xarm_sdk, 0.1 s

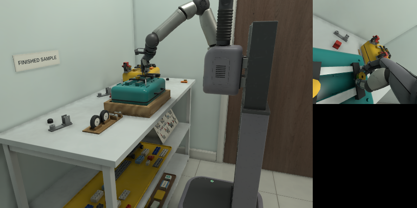R 466 -66 926, 0 0 -100, 65 -76 0, 17, tips 14 25 104, 20 53 105, 5 55 105, -9 36 47. Base. Camera -39 1100 1153, 34 -89 -31, -94 -35 -1
arm.set_servo_cartesian([465.9, -65.9, 926.1, 180.0, -0.4, 40.2])
arm.set_gripper_position(179)
arm.move_thumb(14.2, 24.6, 104.1)
arm.move_index(20.2, 53.4, 105.3)
arm.move_middle(4.8, 55.0, 104.7)
arm.move_ring(-8.8, 36.1, 46.9)
base.move(0.0, 0.0, 0.0)

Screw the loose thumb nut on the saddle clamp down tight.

arm.set_servo_cartesian([464.9, -65.8, 926.3, 180.0, -0.3, 11.2])
arm.set_gripper_position(18)
arm.move_thumb(16.0, 40.7, 99.1)
arm.move_index(18.4, 43.8, 102.0)
arm.move_middle(4.4, 47.1, 101.6)
arm.move_ring(-8.8, 36.2, 46.8)
base.move(0.0, 0.1, 0.0)
